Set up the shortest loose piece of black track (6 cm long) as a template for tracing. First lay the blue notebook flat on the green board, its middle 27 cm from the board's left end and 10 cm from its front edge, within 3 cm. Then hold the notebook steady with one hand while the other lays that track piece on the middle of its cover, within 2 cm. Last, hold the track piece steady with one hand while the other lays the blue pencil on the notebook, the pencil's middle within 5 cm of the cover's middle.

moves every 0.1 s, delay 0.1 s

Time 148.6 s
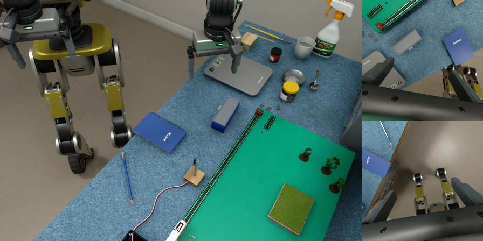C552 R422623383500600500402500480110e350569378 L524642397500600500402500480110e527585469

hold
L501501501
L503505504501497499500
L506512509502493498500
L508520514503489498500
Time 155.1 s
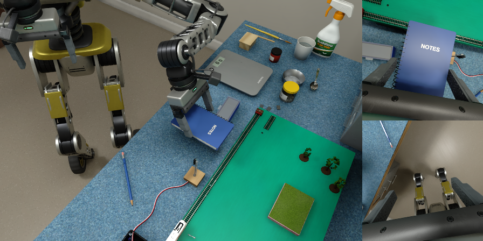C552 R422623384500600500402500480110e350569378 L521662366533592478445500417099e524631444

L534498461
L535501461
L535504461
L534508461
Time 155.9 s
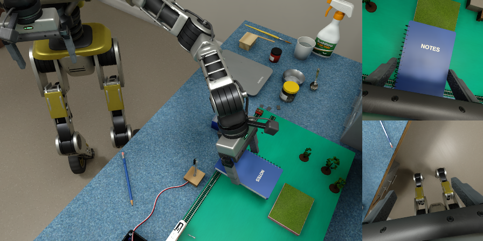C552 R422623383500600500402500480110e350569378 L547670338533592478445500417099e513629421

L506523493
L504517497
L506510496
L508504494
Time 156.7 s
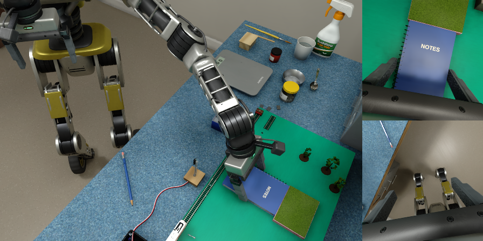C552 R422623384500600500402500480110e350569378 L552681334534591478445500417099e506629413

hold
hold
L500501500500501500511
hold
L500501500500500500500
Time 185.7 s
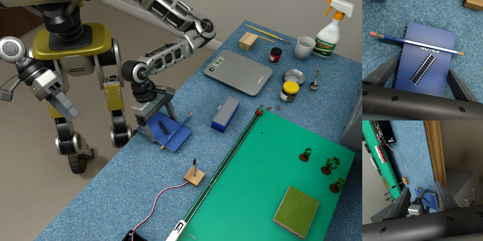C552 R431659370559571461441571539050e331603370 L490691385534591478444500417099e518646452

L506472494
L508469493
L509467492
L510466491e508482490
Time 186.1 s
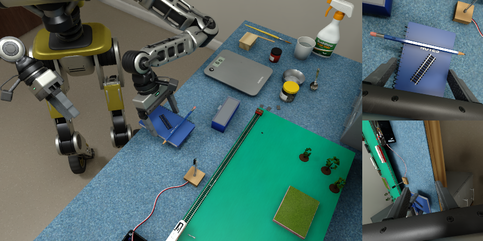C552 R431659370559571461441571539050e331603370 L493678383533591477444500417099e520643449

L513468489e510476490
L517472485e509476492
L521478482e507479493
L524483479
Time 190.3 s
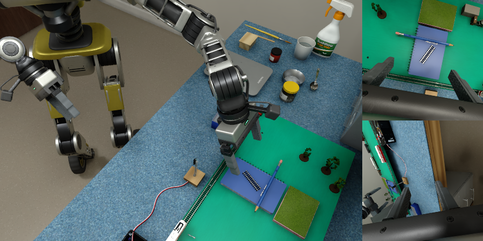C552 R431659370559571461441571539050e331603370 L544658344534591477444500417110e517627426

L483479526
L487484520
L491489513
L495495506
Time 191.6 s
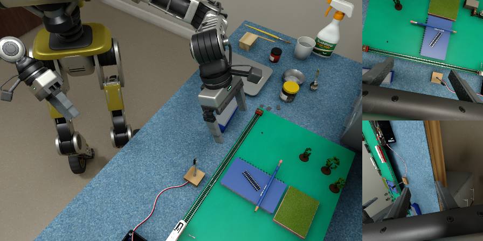C552 R431659370559571461441571539050e331603370 L535647357534591478444500417110e523624435

done
